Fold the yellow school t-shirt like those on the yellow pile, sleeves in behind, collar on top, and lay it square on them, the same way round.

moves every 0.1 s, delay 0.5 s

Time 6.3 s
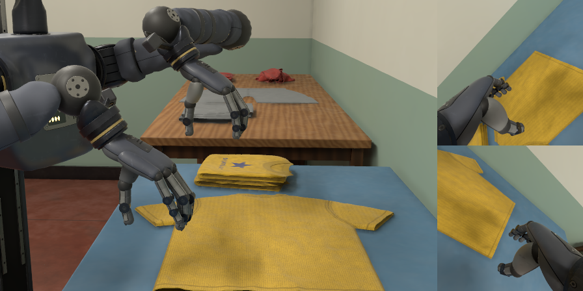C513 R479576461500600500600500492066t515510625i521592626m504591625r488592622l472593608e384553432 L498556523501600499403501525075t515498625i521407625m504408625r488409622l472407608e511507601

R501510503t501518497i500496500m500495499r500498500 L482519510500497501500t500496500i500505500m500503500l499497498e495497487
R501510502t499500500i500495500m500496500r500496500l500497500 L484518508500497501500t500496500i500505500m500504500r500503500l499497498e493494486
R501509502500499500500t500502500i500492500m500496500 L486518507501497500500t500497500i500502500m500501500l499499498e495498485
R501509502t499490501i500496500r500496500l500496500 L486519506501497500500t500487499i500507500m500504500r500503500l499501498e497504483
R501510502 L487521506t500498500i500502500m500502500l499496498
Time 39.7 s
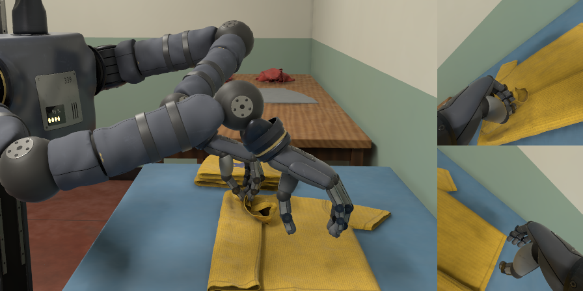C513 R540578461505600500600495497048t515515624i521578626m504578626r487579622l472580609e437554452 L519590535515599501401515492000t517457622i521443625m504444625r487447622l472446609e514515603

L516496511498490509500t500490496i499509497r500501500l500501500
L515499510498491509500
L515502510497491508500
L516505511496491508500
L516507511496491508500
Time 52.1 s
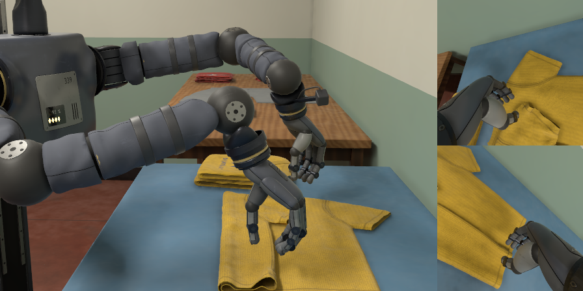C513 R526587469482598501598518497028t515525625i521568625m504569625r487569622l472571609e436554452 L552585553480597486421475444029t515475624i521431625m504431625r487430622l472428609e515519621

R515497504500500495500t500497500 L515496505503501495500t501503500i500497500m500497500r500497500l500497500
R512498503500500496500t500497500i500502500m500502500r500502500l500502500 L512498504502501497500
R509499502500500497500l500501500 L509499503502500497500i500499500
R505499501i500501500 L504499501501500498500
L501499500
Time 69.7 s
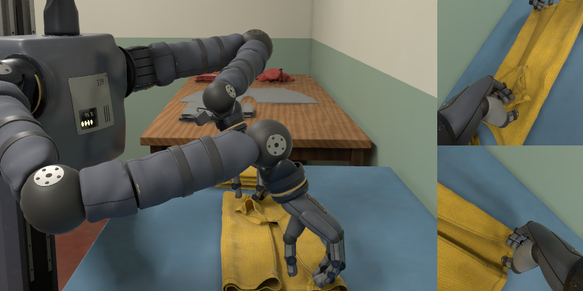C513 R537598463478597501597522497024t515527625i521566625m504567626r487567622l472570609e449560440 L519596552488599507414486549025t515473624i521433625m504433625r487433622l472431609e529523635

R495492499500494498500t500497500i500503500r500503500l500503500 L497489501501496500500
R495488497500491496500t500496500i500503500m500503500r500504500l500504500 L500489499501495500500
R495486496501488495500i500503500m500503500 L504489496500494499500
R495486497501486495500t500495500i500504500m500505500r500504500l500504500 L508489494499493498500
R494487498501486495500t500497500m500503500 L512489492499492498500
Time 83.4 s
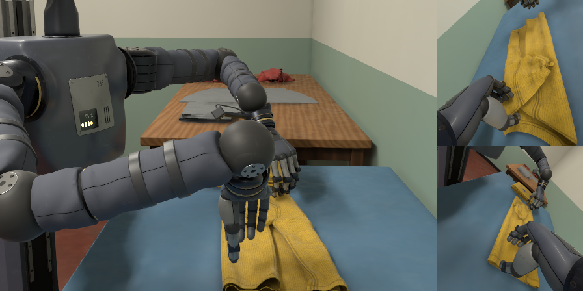C513 R510586461500599511503489599046t515517625i521577625m504577626r487578622l472580609e438561433 L534598564501600497453503588036t515479624i521428625m504427625r487427622l472425609e508537665

L500500499498500499500t500497500i500502500m500503500r500504500l500502500
L500500499497500499500t500498500m500501500r500504500l500504500
L500500500497500498500t500494499i500503500m500502500r500503500
L500500500497500498500t500496500i500504500m500505500
L500499499497500498500i500504500r500504500l501504500
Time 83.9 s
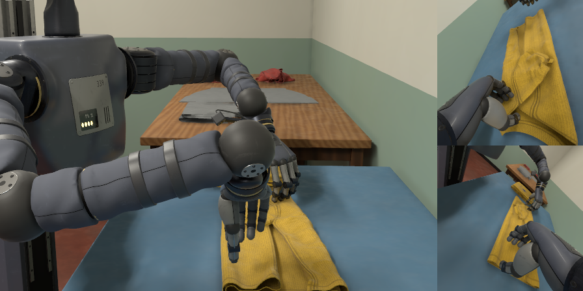C513 R510586461500599511503489599046t515517625i521577625m504577626r487578622l472580609e438561433 L534600564502600497453504588034t515478624i521429625m504429625r487428622l472427610e508537665

L501500499497500499500t500498501i500504500m500505500
L501500499497500499500t500497500i500504500m500505500r500504500l500505500
L500500500496500498500t500496500i500504500m500505500
L500500500495500497500t499496500i500504500m500505500r500504500l500505500
L500500500494500497500t499496500i500505500m500504500
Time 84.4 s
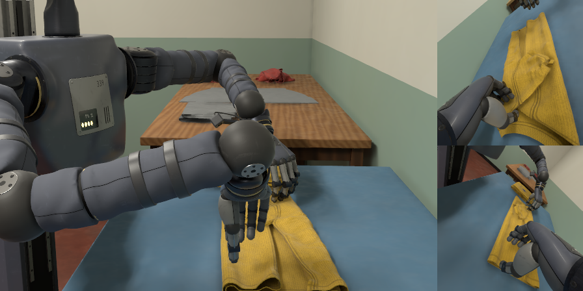C513 R510586461500599511503489599046t515517625i521577625m504577626r487578622l472580609e438561433 L534600564505600491453510588024t515471624i521433625m504433625r487434622l472432610e506538667

L500500500494500497500t499500500i500501500m501500500r500504500l500504500
Lt501493498i500504499m500502499r500505500l500504500
L500500500499500499500t502487496i500506498m500504499r500505500l500504500
Lt502483494i499508497m500505498
Lt501488496
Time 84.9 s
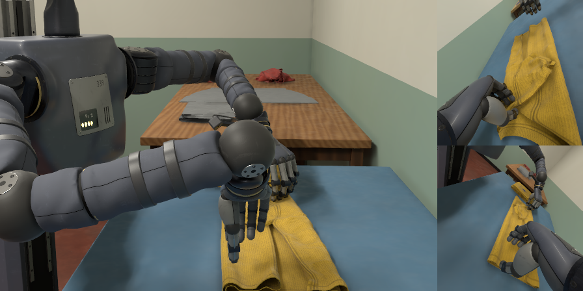C513 R510586461500599511503489599046t515517625i521577625m504577626r487578622l472580609e438561433 L535600563508598484454518587013t515467624i521439625m504440625r487440622l472439610e504538669

Li500506498m500502499l500501500
hold
Li500507498m500502500r500501500l500501500
Lt501491497
Li499507498l500501500
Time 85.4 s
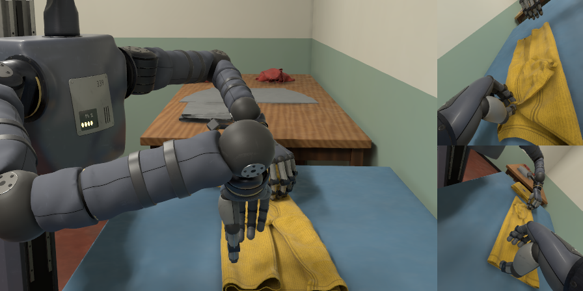C513 R510586461500599511503489599046t515517625i521577625m504577626r487578622l472580609e438561433 L535600563511597479454523586000t515458622i520443624m504445624r487446622l472444610e503538670

Lt501490496i499508497m500503499r500501500
Lr500502500l500501500
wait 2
L501496500l500501500
L502492501500501500500
L504490502500502500500
L506489502500503500500
L507491502501503500500
L508493502501503500500
L508496502500503500500
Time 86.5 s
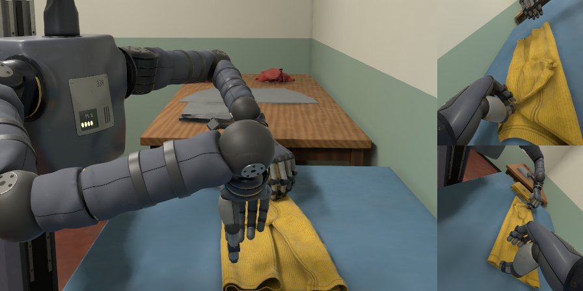C513 R510586461500599511503489599046t515517625i521577625m504577626r487578622l472580609e438561433 L535599563511597480454523586000t515457622i521443625m504446624r487449622l472447610e502538670

L508498503500503500500
L509500504500504500500
L511501503500505500500
L511501503500505500500
L510500503500504500500
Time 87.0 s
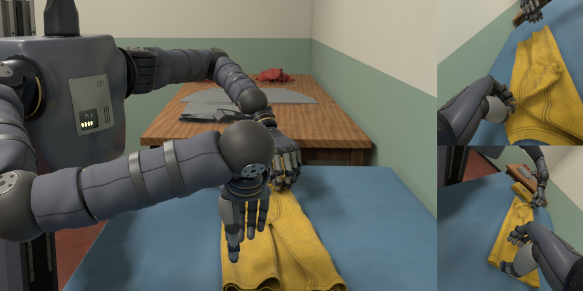C513 R510586461500599511503489599046t515517625i521577625m504577626r487578622l472580609e438561433 L538594564509598480459522588000t515457622i521443625m504446624r487449622l472447610e502537670

L509500503500503500500e503497499
L507501502499503500500e503496499
L506503501499503500500
L505505501500502500500
L503508501501502500500
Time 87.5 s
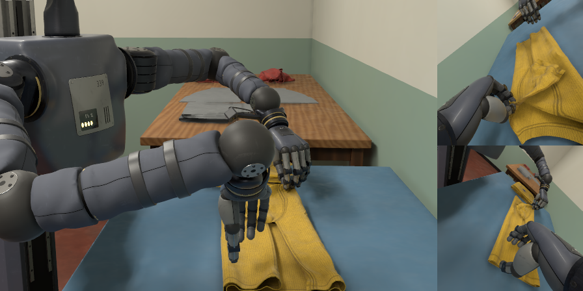C513 R510586461500599511503489599046t515517625i521577625m504577626r487578622l472580609e438561433 L544594566508598479466522591000t515457622i521443625m504446624r487449622l472447610e503537670

L502509502
L502508501500501500500
L502506500500501500500
L501504500500501500500
hold
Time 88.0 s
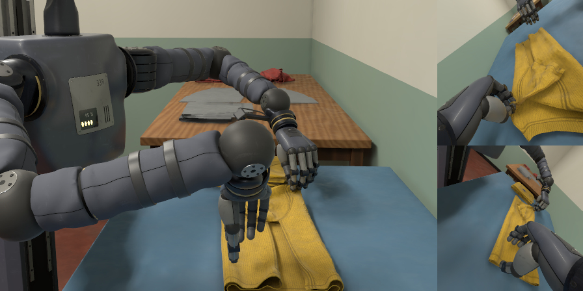C513 R510586461500599511503489599046t515517625i521577625m504577626r487578622l472580609e438561433 L547597566506597478471522593000t515457622i521443625m504446624r487449622l472447610e504536668

hold
hold
L499500500503500501500t501491497i500507498r500499500l500499500
L499499501506501502500t501499499i500503499m500498500r500495500l500495500
L500498501509501503500t500507501i500497500m500494501r500492500l500491500
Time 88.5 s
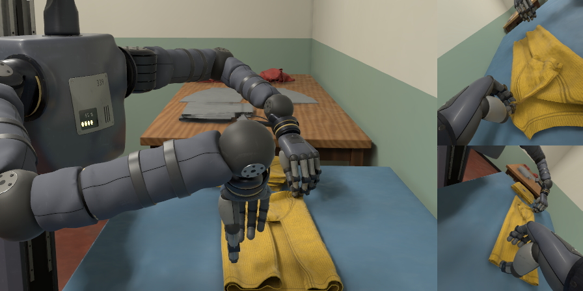C513 R510586461500599511503489599046t515517625i521577625m504577626r487578622l472580609e438561433 L548599566506597478473522594000t515457622i521443625m504446624r487449622l472447610e505537668

L500498501511501503500t500510502i500496500m500493501r500492499l500491500
L500498502511501503500t500513502i500492501m500492501r500491500l500493500
L500498502511501503500t500508502i500495501l500495500
L500498502510501503500t500506500i500495500m500495500r500493500l500494500
L499498503509502502500t500503500i500497500r500496500
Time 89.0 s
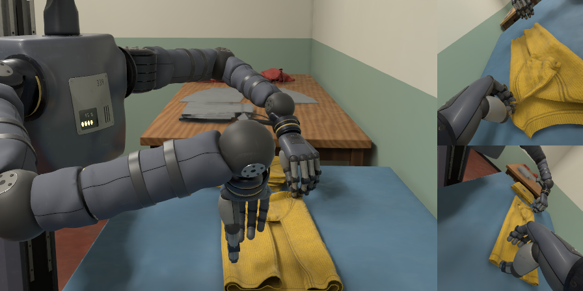C513 R510586461500599511503489599046t515517625i521577625m504577626r487578622l472580609e438561433 L548599567503599488473512596003t515461623i521442625m504442625r487443622l472441610e507536666

L498498504507502502500t500504500i500495500m500495500r500495500l500495500
L498497506506501501500
L498496507506501501500t500505500i500495500m500495500r500495500l500495500
L498495506505502501500i500497500m500497500r500497500
L498495505504502501500t500506500i500495500m500495500r500495500l500494500
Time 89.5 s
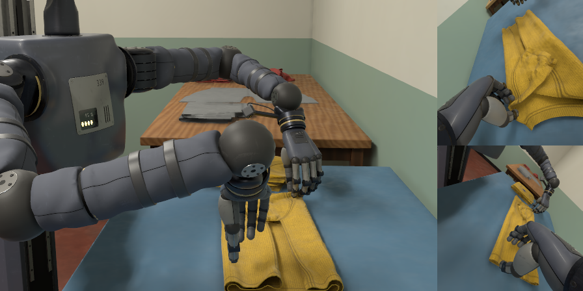C513 R510586461500599511503489599046t515517625i521577625m504577626r487578622l472580609e438561433 L547598569498600506475494597022t515472624i521435625m504435625r487434622l472432610e512535661

L499494504503502501500t500503500i500497500m500497500r500497500l500497500
L500490500500502501500t500506500i500495500m500494500r500494500l500495500
L501486496498502500500i500496500m500496500r500496500
L501483492496503499500
L501482489495503499500
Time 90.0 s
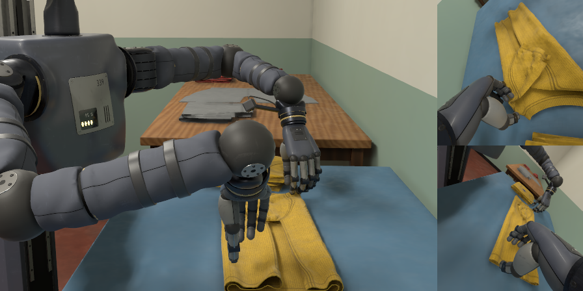C513 R510586461500599511503489599046t515517625i521577625m504577626r487578622l472580609e438561433 L546596573497599516478484596035t515478624i521428625m504428625r487428622l472426610e513533661

L501483486496503499500
L501485484497503499500
L501489480497503500500
L501491477498503500500
L500493472499503500500e516492479
